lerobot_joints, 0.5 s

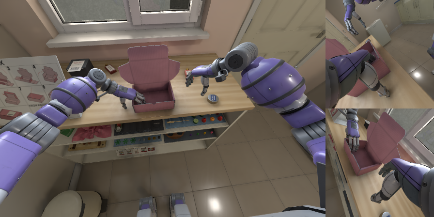R joints 51 49 -32 108 61 -72 0, 492 -201 1003, 0 0 -100, 81 59 0, 68, tips 15 5 124, 21 88 125, 4 88 126, -12 89 122. L joints 66 28 -54 59 99 -73 -82, 511 108 882, -2 -14 -99, 7 99 -14, 88, tips 15 4 124, 21 -99 126, 4 -98 126, -13 -99 122. Torso joints 506. Base. Head -6 54. Camera 113 -8 1391, 58 -6 -81, -10 -99 0
{"right_j1.pos": 50.6, "right_j2.pos": 49.0, "right_j3.pos": -31.7, "right_j4.pos": 107.7, "right_j5.pos": 61.2, "right_j6.pos": -72.0, "right_j7.pos": 0.1, "right_grip.pos": 71, "right_thumb_x.pos": 15.0, "right_thumb_y.pos": 4.8, "right_thumb_z.pos": 124.2, "right_index_x.pos": 20.9, "right_index_y.pos": 88.2, "right_index_z.pos": 125.3, "right_middle_x.pos": 4.3, "right_middle_y.pos": 88.1, "right_middle_z.pos": 125.6, "right_ring_x.pos": -12.1, "right_ring_y.pos": 88.9, "right_ring_z.pos": 121.8, "left_j1.pos": 65.7, "left_j2.pos": 28.2, "left_j3.pos": -54.4, "left_j4.pos": 58.5, "left_j5.pos": 99.0, "left_j6.pos": -73.4, "left_j7.pos": -82.3, "left_grip.pos": 91, "left_thumb_x.pos": 14.9, "left_thumb_y.pos": 4.4, "left_thumb_z.pos": 124.5, "left_index_x.pos": 20.9, "left_index_y.pos": -98.6, "left_index_z.pos": 125.8, "left_middle_x.pos": 3.9, "left_middle_y.pos": -98.2, "left_middle_z.pos": 125.7, "left_ring_x.pos": -12.5, "left_ring_y.pos": -98.6, "left_ring_z.pos": 121.6, "t1.pos": 505.8, "forward.pos": 0.0, "left.pos": 0.0, "turn_left.pos": 0.0, "pan.pos": -6.0, "tilt.pos": 54.1}

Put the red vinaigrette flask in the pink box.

{"right_j1.pos": 46.3, "right_j2.pos": 54.9, "right_j3.pos": -29.7, "right_j4.pos": 113.0, "right_j5.pos": 62.3, "right_j6.pos": -69.8, "right_j7.pos": 3.7, "right_grip.pos": 71, "right_thumb_x.pos": 15.2, "right_thumb_y.pos": 5.4, "right_thumb_z.pos": 123.9, "right_index_x.pos": 21.0, "right_index_y.pos": 88.2, "right_index_z.pos": 125.4, "right_middle_x.pos": 3.7, "right_middle_y.pos": 88.2, "right_middle_z.pos": 126.1, "right_ring_x.pos": -12.1, "right_ring_y.pos": 89.5, "right_ring_z.pos": 121.8, "left_j1.pos": 68.8, "left_j2.pos": 33.2, "left_j3.pos": -52.8, "left_j4.pos": 70.8, "left_j5.pos": 99.1, "left_j6.pos": -76.4, "left_j7.pos": -70.8, "left_grip.pos": 91, "left_thumb_x.pos": 14.8, "left_thumb_y.pos": 4.1, "left_thumb_z.pos": 124.4, "left_index_x.pos": 20.8, "left_index_y.pos": -99.3, "left_index_z.pos": 125.7, "left_middle_x.pos": 3.9, "left_middle_y.pos": -97.9, "left_middle_z.pos": 125.7, "left_ring_x.pos": -12.4, "left_ring_y.pos": -99.0, "left_ring_z.pos": 121.2, "t1.pos": 506.5, "forward.pos": 0.0, "left.pos": 0.0, "turn_left.pos": 0.0, "pan.pos": -6.0, "tilt.pos": 54.1}
